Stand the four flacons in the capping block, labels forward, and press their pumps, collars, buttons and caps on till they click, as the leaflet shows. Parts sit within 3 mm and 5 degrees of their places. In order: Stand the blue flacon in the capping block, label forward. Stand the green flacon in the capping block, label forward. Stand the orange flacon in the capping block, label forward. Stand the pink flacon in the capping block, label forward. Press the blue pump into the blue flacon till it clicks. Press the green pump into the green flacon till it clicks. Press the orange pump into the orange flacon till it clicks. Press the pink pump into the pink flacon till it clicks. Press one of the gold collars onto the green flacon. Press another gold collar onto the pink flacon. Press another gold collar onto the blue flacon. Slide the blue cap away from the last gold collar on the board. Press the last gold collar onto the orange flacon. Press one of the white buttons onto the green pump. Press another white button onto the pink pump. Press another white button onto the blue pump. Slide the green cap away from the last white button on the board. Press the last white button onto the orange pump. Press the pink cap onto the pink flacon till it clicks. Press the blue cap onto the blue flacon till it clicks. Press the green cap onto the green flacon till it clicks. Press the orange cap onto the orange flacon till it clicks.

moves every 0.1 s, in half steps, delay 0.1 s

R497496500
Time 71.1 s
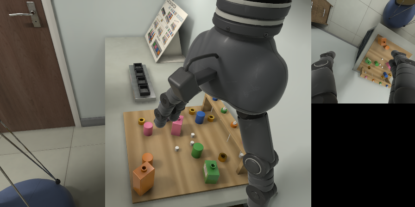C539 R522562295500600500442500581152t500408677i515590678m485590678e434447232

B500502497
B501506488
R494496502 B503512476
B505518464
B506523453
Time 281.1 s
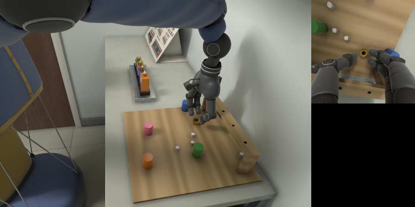C539 R547623384499600500466500594030t500473677i515525678m485525678e467511314

R498498501
hold
hold
R498498501
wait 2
R498500501t500501500i500499500m500499500
R496510501t500505500i500495500m500495500
R493522498500498497500
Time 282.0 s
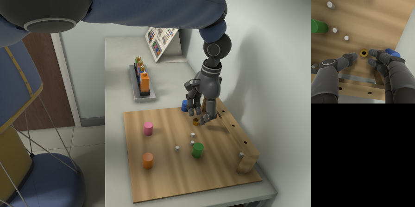C539 R548624383499600500466500594029t500473677i515525678m485525678e467512314

R494522500t500505500i500495500m500495500
R497514503t500505500i500495500m500495500
R498506504t500505500i500495500m500495500
Rt500505500i500495500m500495500
Rt500501500i500499500m500499500
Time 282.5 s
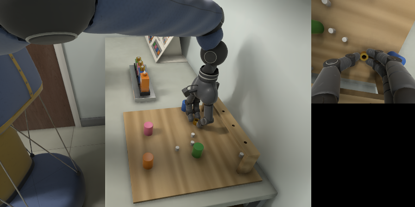C539 R547628383501600500465500594015t500481677i515517678m485518678e467514312

Rt500503499i500498499m500498499
Rt500506497i500496498m500495498
Rt500508497i500494498
Ri500495498m500494498
Rt500508497i500494498m500493498
R497494503
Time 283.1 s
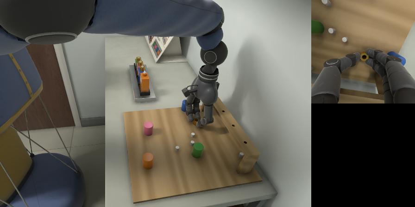C539 R547628383501600500465500594013t500482676i515517678m485518678e467514312

R492472507500498500500
R485448513500490500500
R467432529500474500500
R446432547500460500500e476434524
R432440559500448500500e468418536
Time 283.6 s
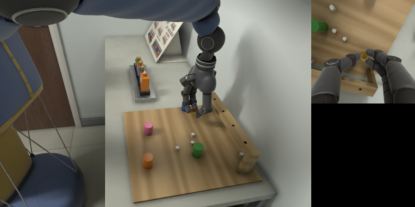C539 R542618387501600500453500588013t500482676i515517678m485518678e465509312

R425450566498442501500e472432535
R423456567500440503500e478450530
R425458566501440502500e478456527
R423458567501440502500
R422458569501440502500
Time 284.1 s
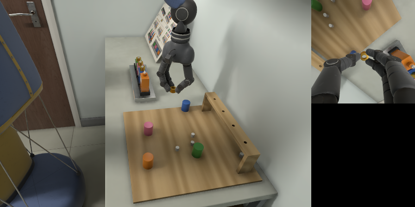C539 R522605405501600500414501550013t500482676i515517678m485518678e456490320

R423458570500440503500e487472527
R423458567498440501500e488474529
R429466562501444502500e485472529
R440476556501452502500
R455492540501466502500
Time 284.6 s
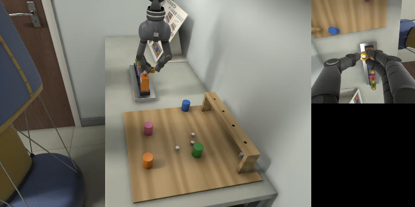C539 R502595422501600500400501498013t500482676i515517678m485518678e451480328

R470504526501478502500
R483508515501488502500
R494506508
hold
R498500501
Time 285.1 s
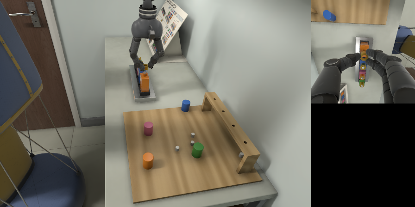C539 R497596427500600501402500483013t500482676i515517678m485518678e450478331

hold
hold
hold
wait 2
R497510503497500500500
R497522503
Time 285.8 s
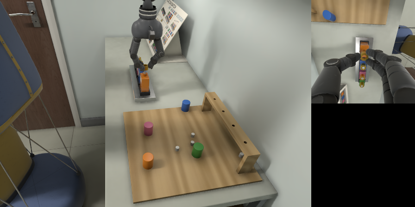C539 R497597427500600501401500483013t500482676i515517678m485518678e450478331

R497526503
R497526503
R496522501
R497516503
R498508501
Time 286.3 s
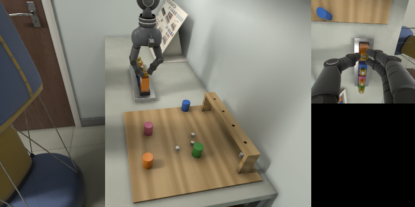C539 R497604427500600499401500483012t500482676i515517678m485518678e453482332

hold
hold
R498498501
hold
Rt500507498m500492497
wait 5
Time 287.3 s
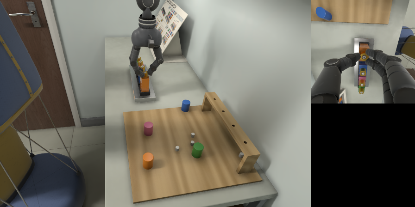C539 R497604427500600500401500483012t500482676i515516678m485517678e454482332

Rm500493498
Rt500503499i500498499m500497499
R498500504t500499500i500501500m500501500
R498502504t500498500i500502500m500502500
Rt500497500i500503500m500503500
R498500501t500496500i500504500m500504500
Rt500496500i500505500m500505500
hold
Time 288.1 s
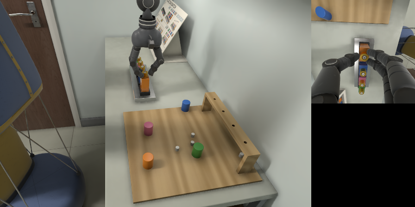C539 R497605427500600500401500483020t500478677i515520678m485521678e454482332

Rt500498500m500504500
Rm500501500
hold
Rm500499500
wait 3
R497492503
R497482503
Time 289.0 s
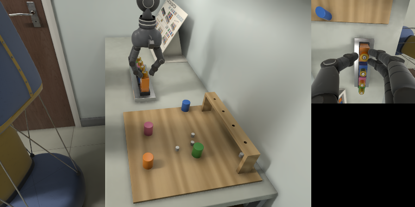C539 R497605427500600500401500483026t500475677i515523678m485524678e454482332

R498476501
R500478503
R500484503
hold
hold
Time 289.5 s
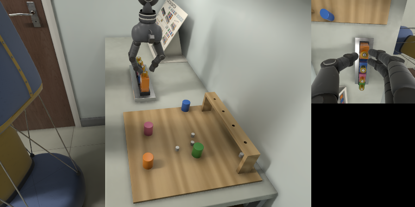C539 R497600427500600500401500483026t500475677i515523678m485524678e452480332

Rt500501500m500499500
R497498503t500505500i500491500m500491500
Ri500490500m500490500
Rt500505500i500495500m500495500
Rt500505500i500496500m500495500
Rt500505500i500498500
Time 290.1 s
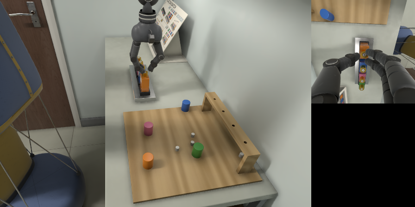C539 R497600428500600500401500483013t500480677i515516678m485516678e452480332

Rt500505498i500495498m500495498
Rt500515493i500487495m500487495
Rt500501500i500499500m500501500
R498502501i500503502m500503502
R498508501
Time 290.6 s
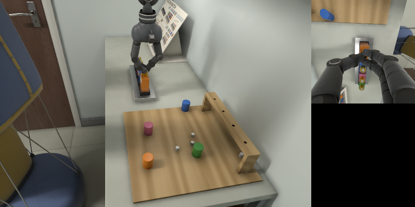C539 R497600428500600500401500483000t500490674i515508676m485509676e452480332

R500514503
R498518504
R500528503m500503501
R501536502i500503502
R501538502i500505503m500505503
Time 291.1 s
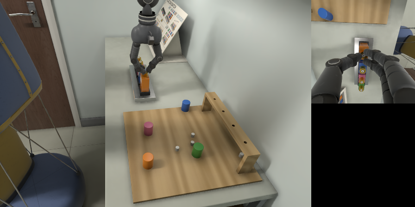C539 R497602427499600500401499483002t500486676i515510675m485510675e453481332

Rt500502499i500505503m500505503
Rt500509496i500500501m500500501
Rt500516493i500494499m500494499
Rt500523488i500487496m500487496
R503528503t500526485i500482493m500482493
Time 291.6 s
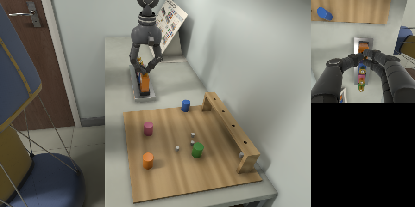C539 R496602427499600500401499483000t500490674i515509674m485509674e454482333

R501516502i500482493
R501506502i500483494m500484494
R496496501t500517491i500490497m500490497
R494482502t500513493i500493498m500493498e492488497
R494468502t500509495i500495499m500496499e486480499
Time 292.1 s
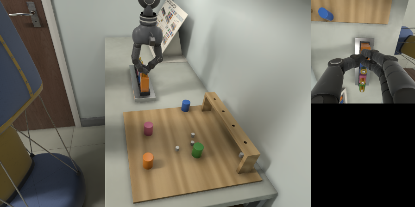C539 R497602428499600500401499483000t500495672i515504673m485504673e453482332

R494466502t500490505i500509505m500509505
R494480502t500490504
hold
R498500501
hold
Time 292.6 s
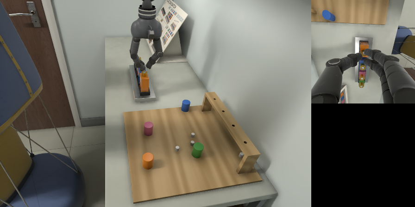C539 R497597428500600500401500483004t500486676i515512678m485512678e451478332

R497496503t500498501i500503501m500503501
Rt500483506i500518505m500518505
Rt500460508i500544507m500544507
Rt500438503i500565501m500559502
Rt500442496i500556496m500556496
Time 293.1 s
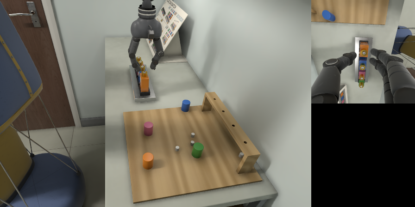C539 R496597428500600500401500483058t500460684i515540685m485540685e450478332

Rt500463493i500539492m500540492
Rt500480493m500522494
Rt500492497
hold
Rm500501500
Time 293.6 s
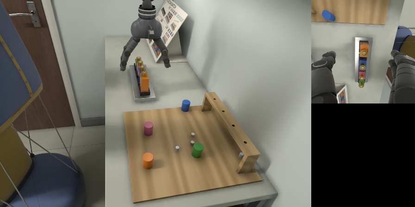C539 R496597428500600500401500483152t500409677i515590678m485590678e451478332

R500496500t500507500i500493500m500493500
R503490497500502500500t500512500i500488500m500487500
R506486492500504500500i500488500
R512490484500506500500t500509499i500489499m500489499
R519498476500508500500t500507500i500489500m500489500
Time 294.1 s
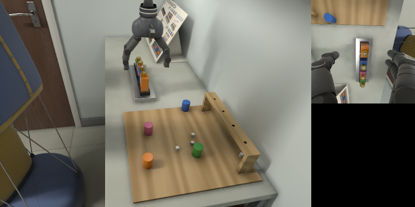C539 R498595426500600500401500485135t500420677i515578678m485578678e450478331

R525506468500512500500t500506500i500488500m500488500
R529512464500514500500t500506500i500488500m500487500
R532516461499514498500t500507499i500488500m500488500
R531520459499514498500t500508499i500488500m500488500
R531520459499514498500t500508500i500488500m500488500
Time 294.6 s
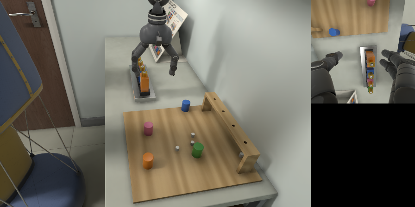C539 R506598416500600500400500496107t500431677i515560678m485560678e451481325

R529518461500514500500t500509500i500488499m500488499e508518479
R531520462500514500500t500509500i500488494m500488494e507518481
R529522461499514498500t500510500i500488489m500488489
R529520461499514498500t500510500i500487484m500487484
R532520461499514498500t500510500i500489488m500489488
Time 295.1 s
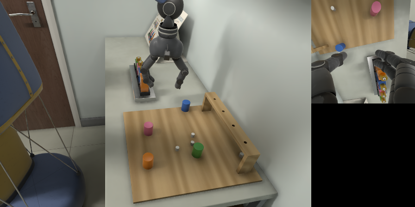C539 R514604405500600500400500510073t500444677i515540670m485540670e453486319

R532520461500514500500t500512493i500489493m500489493
R529520461500514500500t500512487i500490497m500490497
R531520459499514498500t500512483i500489499m500488499
R531520459499514498500t500511488i500494500m500495500
R531518462500514497500t500509494i500495500m500495500
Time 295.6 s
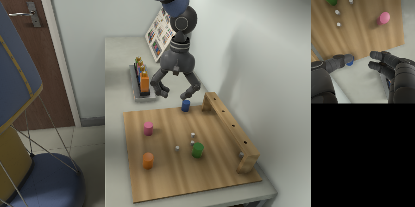C539 R523610393499600500403499523038t500463662i515524660m485523660e455491313

R531520462500516497500t500507498i500496500m500497500e508520485
R529520461500514500500t500506500
R529520461500514500500t500505500
R532520461499514498500t500507500
R529522461499514498500
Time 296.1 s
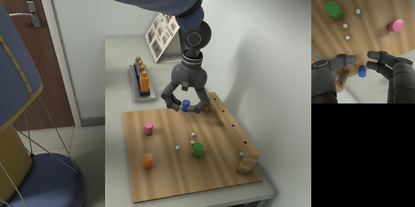C539 R532616382500600500407500536023t500473659i515519660m485520660e457496308

R528522465499514498500t500502500
R525520468499512498500t500502499i500497499m500497499
R523518472500510500500t500501500i500501500m500499500
R517520477500508500500t500503499i500498499m500498499
R514520482499506498500t500501500i500501500m500501500
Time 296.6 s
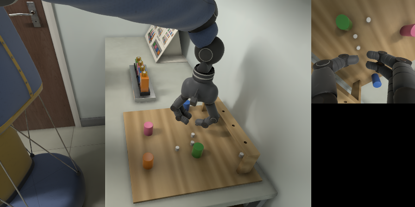C539 R540623372499600500411499546017t500478658i515518660m485518660e459502305

R511516488499504498500
R505512493500504500500t500500501m500501501
R502510496
R500508500
R498504501e503502503
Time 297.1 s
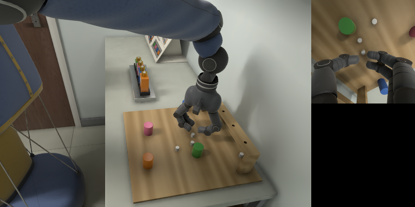C539 R542627369499600500413499549017t500479659i515519660m485519660e460506303

R498500501
R498498501
hold
hold
hold
hold
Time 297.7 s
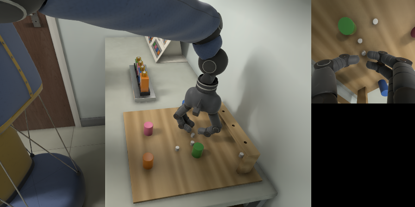C539 R542628369500600500413500549017t500479659i515519660m485519660e460506304

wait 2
R497510503499502498500t500503500i500498501m500497500
R497520503t500506500i500496501m500495500
R497522503i500495500m500495500
R500514503t500504500i500495500m500495500
Rt500503500i500494500m500495500
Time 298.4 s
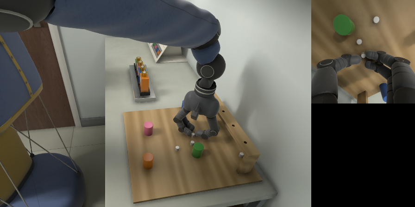C539 R542632369500600500413500550008t500484659i515515660m485515660e461508304

R497498503t500503500i500498500m500495500
Rt500498500i500500499m500495500
Rt500500499i500498499m500500499
Rt500502498i500496498m500499499
Rt500504498
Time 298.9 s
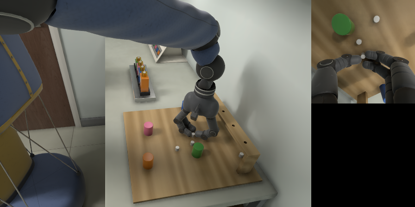C539 R542633369500600500413500550004t500484659i515513660m485509660e462508304

Rm500499499
hold
R497494503i500496499
R497472505
R493446514502498499500
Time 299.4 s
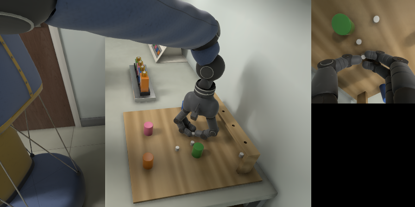C539 R542632369500600500413500550002t500486658i515513661m485509659e462508304

R482426534502494499500
R470424553500490500500e487456530
R461436574498486501500
R455452588498484501500
R453466592500484500500
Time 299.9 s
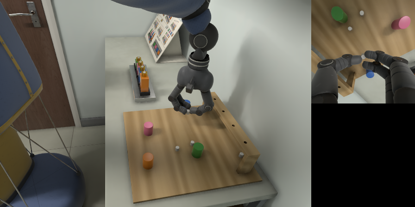C539 R535615383501600500409501542002t500486659i515512661m485509659e458498308

R451472593500484500500
R448474596500482500500e505480554
R450472597501482502500e503480555
R448472599501482502500e503484558
R450474597500484500500e503486558
